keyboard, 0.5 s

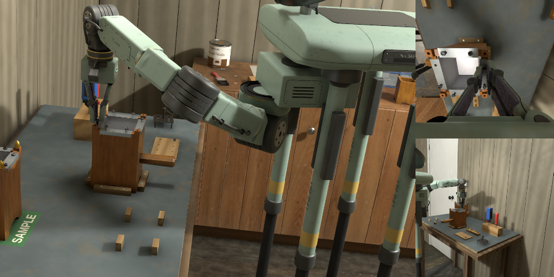R -220 606 1509, 0 100 0, -100 0 5, 8. Base. Camera 816, 4 39 92, 99 -10 0

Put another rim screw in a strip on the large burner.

> f4 w1 z12
